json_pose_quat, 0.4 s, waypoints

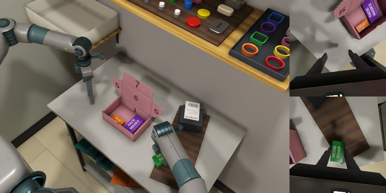R 561 -337 68, 11 -5 -99, -39 -92 0, 52. L 590 180 147, -5 -1 -100, -49 -87 3, 90. Base. Camera 88 -530 1142, 51 35 -78, 62 -78 6
{"right": {"position": [0.561, -0.337, 0.068], "rotation": [0.014, 0.978, -0.200, 0.061], "gripper": 0.052}, "left": {"position": [0.590, 0.180, 0.147], "rotation": [0.009, 0.967, -0.253, -0.021], "gripper": 0.090}, "base": [0.000, 0.000, 0.000]}

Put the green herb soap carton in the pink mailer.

{"right": {"position": [0.647, -0.220, 0.114], "rotation": [0.007, 0.994, -0.088, 0.062], "gripper": 0.049}}
